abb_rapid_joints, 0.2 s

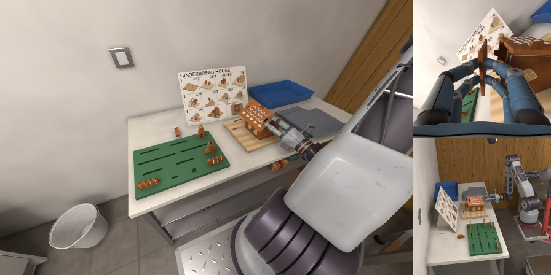R joints 72 43 139 100 93 -48, 639 -291 154, 99 14 5, 14 -71 -69, 3, tips 18 -10 146, 18 9 146, -18 9 146, -18 -9 147. Torso joints 406. Base. Camera 290 159 531, 67 -27 -69, -38 -93 0
MoveAbsJ [71.8,42.7,139.2,99.8,93.0,-48.4], vmax, fine, tool0;
g_MoveTo 2.9;
Set_thumb [18.5,-10.1,146.0];
Set_index [18.4,8.8,146.1];
Set_middle [-18.4,9.3,146.4];
Set_ring [-18.4,-9.3,146.8];
Set_torso [405.6];
Set_base [0.0,0.0,0.0];

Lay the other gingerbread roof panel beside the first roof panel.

MoveAbsJ [72.0,43.9,138.4,100.4,92.9,-48.2], vmax, fine, tool0;
g_MoveTo 0.0;
Set_thumb [18.5,-0.2,141.7];
Set_index [18.4,-7.4,138.3];
Set_middle [-18.4,-7.3,138.8];
Set_ring [-18.4,7.9,138.7];
Set_base [-0.1,0.0,0.0];
